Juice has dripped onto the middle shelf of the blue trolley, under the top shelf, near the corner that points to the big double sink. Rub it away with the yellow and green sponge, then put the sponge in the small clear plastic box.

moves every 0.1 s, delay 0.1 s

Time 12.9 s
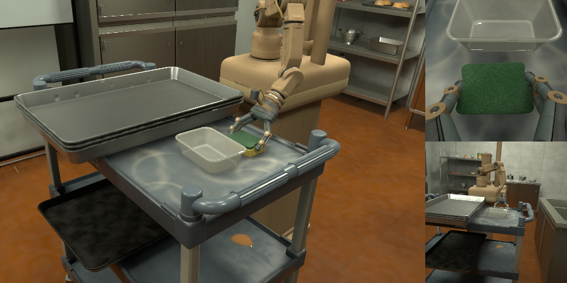C526 R530611479445566449432500573078t500451622i510542623m490544623e558525530

Ri500495500m500494500
hold
Rm500494501
Rt500511501m500496500
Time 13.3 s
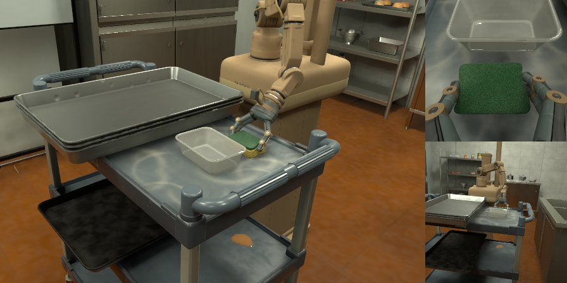C526 R530611479445566449432500573082t500445621i510540623m490542623e558525530

Rt500516501i500494500m500494500
Rt500519501i500491500m500491500
Rt500516501m500491500
R499500501t500513501i500491500m500490500
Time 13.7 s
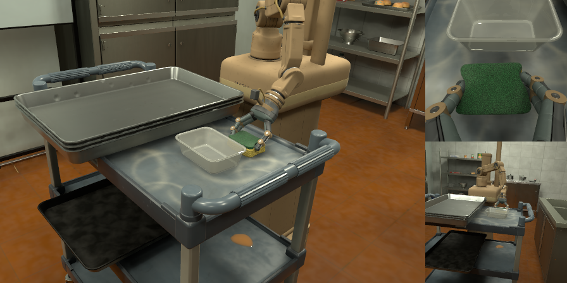C526 R530611479445566449432500573070t500454622i510537623m490540623e558525530

Rt500512500m500491500
Ri500492500m500491500
Rt500511499i500492499m500491499
Rt500511499i500492499m500490499
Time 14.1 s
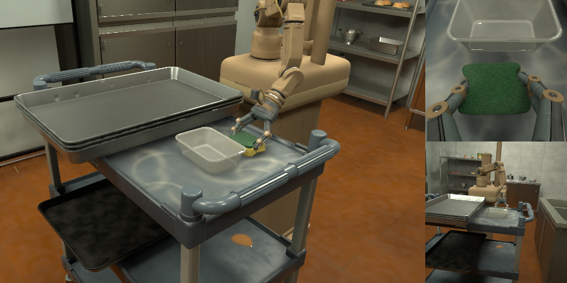C526 R530611479445566449432500573063t500458622i510534623m490537623e558525530

Ri500492499
R499499501t500508500i500494500m500492500
R499495501t500506500i500495500m500494500
R499490500t500505500i500497500m500495500
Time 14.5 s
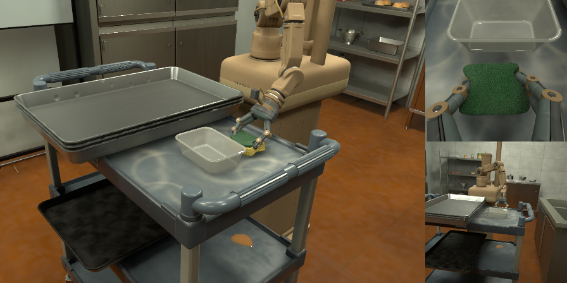C526 R530611479445566449432500573059t500460622i510532623m490535623e558524530

R500484501t500504501m500496500
R503479503i500498500
R510477505t500503500i500499500m500496500
R520479510499500501500
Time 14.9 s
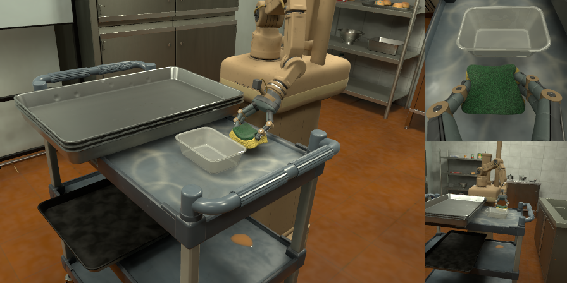C526 R532603480445567449432500573061t500459622i510531623m490536623e559519532

R530484514499499501500t500503500m500496500
R539490519
R544495524500498500500i500499500
R545498527500496500500
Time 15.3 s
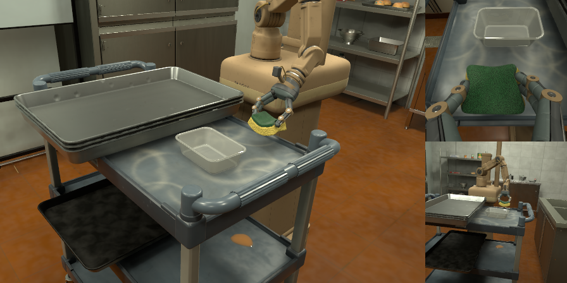C526 R546597487445565448431500572063t500457622i510532623m490536624e567512538

R543500528500495500500t500506500i500497499m500495499
R540503527500495500500t500507500m500494499
R534510525500495500500t500508500i500496499m500493499
R526520520500496500500t500507500
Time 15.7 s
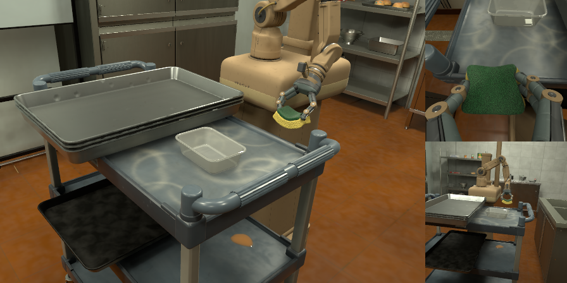C526 R565597500449564443426500567062t500458622i510532623m490536623e580510546

R517527513501497499500t500506500i500498500m500495500
R508532506t500504500
R502530502m500496500
R499522501i500499500
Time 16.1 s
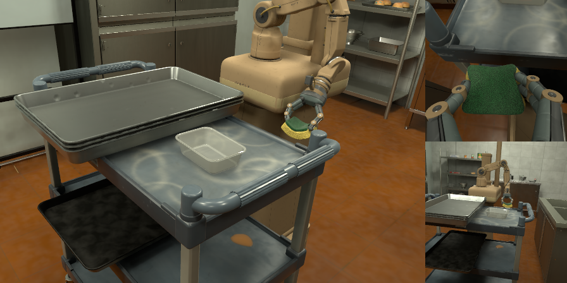C526 R571609504451565442424500565061t500458622i510532623m490536623e589519547

R499513501t500503500
R499506501
R498501500500500500500
R498499500t500505500i500498500
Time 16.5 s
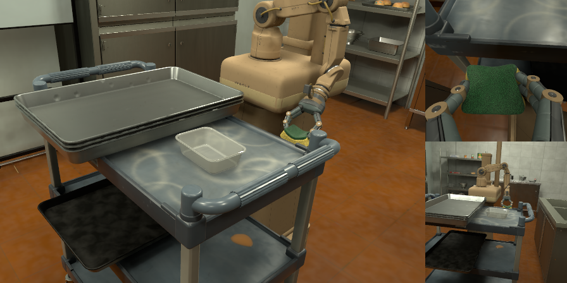C526 R572615505451565442424500565063t500457622i510533623m490537623e591525546

Rm500495500
Rt500506500i500497500
hold
R498500500m500494500
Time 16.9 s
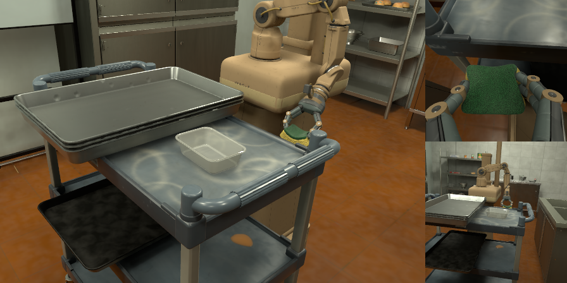C526 R571614505451565442424500565063t500457622i510533623m490537623e591525546

hold
hold
Ri500498500m500495500
R498502500t500505501
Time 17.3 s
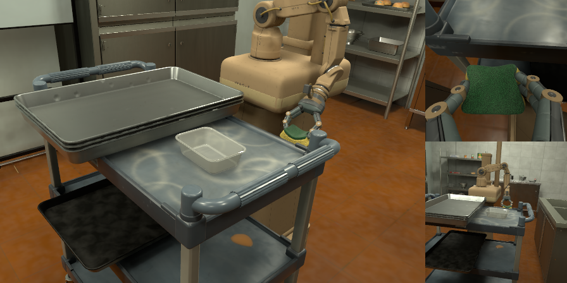C526 R571614505451565442424500565063t500458622i510532623m490537623e591525545

R498506500e500507500
R499512500e500513501
R499517500t500507500i500496500m500493500e500518501
R499521500t500509499i500495499m500492499e500522500
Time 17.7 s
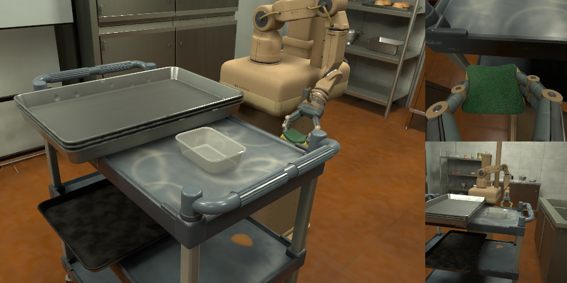C526 R571619505451565442424500565063t500457622i510533623m490537624e591528545

R499526501e501526499
R499526501t500507500e501527499
R498524500t500505500i500498500m500494500e501525499
R498521500t500504500m500495500e500521499
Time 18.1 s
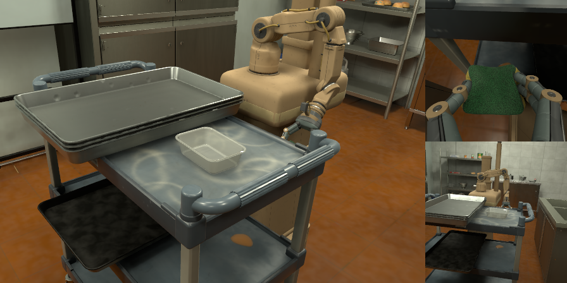C526 R571630505451565442424500565059t500460622i510530623m490535623e591539545

R499518500t500504500e500518500
R499518500m500495500e500519500
R499518500t500503500i500499500e500519500
R499518500m500495500e500519500
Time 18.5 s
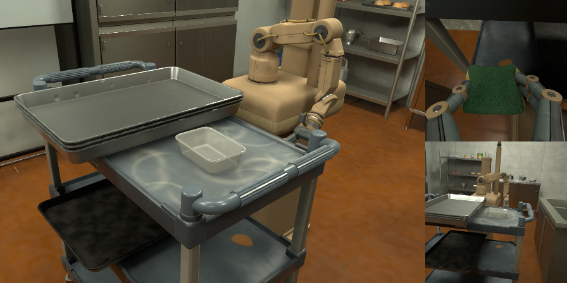C526 R571638505451565442424500565060t500459622i510531623m490536623e591548545

R499519500e500520500
R499520501m500496500e500521500
R498520501t500504500e500521500
R498519500e500520500
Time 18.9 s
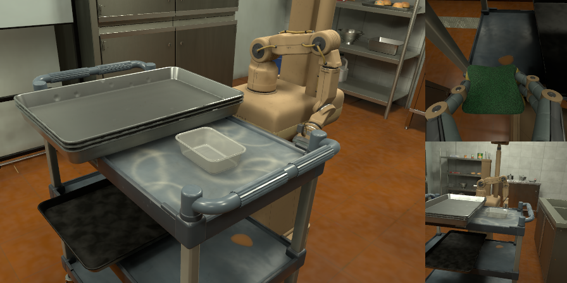C526 R571647505451565442424500565062t500458622i510532623m490537624e591557545

R499520500e500520500
R499520500t500504500i500499500e500520500
R499519500e500520500
R499519500e500520500
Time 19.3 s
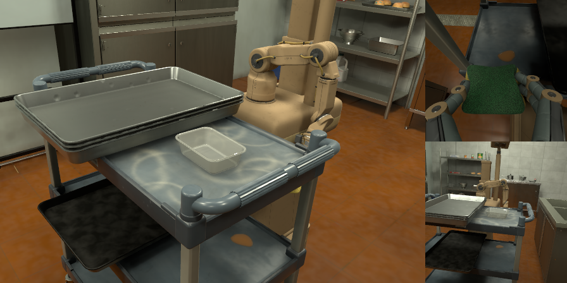C526 R571656505451565442424500565063t500458622i510532623m490537624e591566545

R499518500i500498500e500518501
R499513500i500497500m500494500e499514501
R499507500t500505501e499508501
Rt500506500m500494499
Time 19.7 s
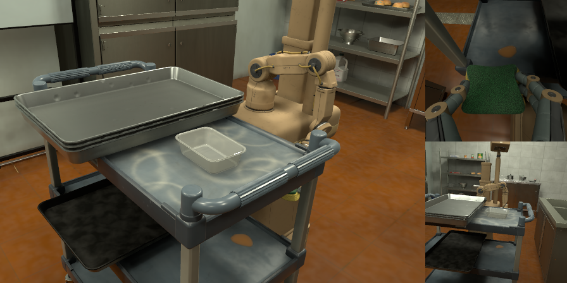C526 R571662505451565442424500565063t500458622i510533623m490537624e591573545

hold
hold
hold
R495503498
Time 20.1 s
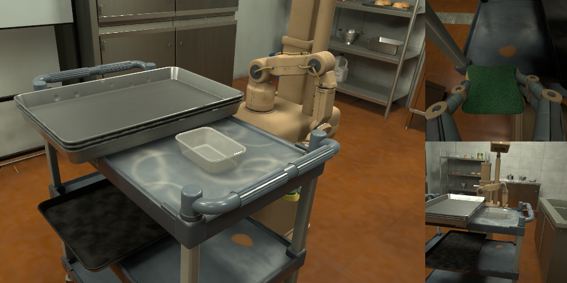C526 R571663505451565442424500565062t500458622i510532623m490537623e591574545

R489506494500501499500t500504500m500495500
R482510489500503499500i500498500
R475514484500504500500
R468518479501504499500i500499500m500495500
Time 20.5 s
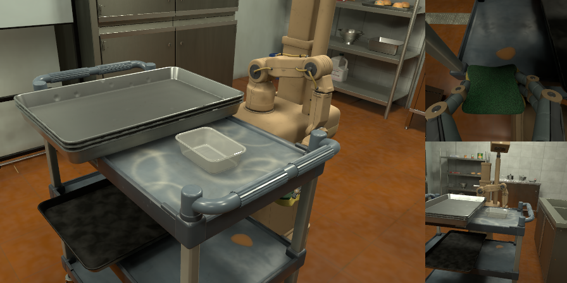C526 R566666501450565443426500567062t500458622i510532623m490537623e588576542

R464520476501504499500t500503501
R462519476500504499500
R461518477500503499500m500495500
R463519479t500507500i500496500m500493500
